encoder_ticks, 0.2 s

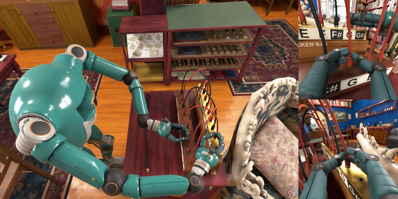R joints 68 34 -21 41 135 -52 2, 745 -148 176, 54 84 0, 84 -54 -6, 1, tips 0 -12 145, 12 3 147, -12 10 147. L joints 70 20 -73 83 145 56 10, 627 -101 93, 94 -34 -6, -34 -94 5, 6, tips 0 14 145, 12 -6 146, -12 -10 146. Torso joints 450. Base. Camera 500 -535 888, -6 65 -76, 100 2 -6
2818,2440,1806,2517,3579,1453,2069,1,0,-12,145,12,3,147,-12,10,147,2841,2277,1218,2995,3697,2690,2165,6,0,14,145,12,-6,146,-12,-10,146,450,0,0,2048

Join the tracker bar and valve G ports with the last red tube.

2823,2424,1808,2480,3577,1442,2046,0,0,9,134,12,-13,138,-12,-8,139,2842,2276,1218,2990,3697,2687,2168,20,0,19,146,12,-19,147,-12,-18,146,449,0,0,2048
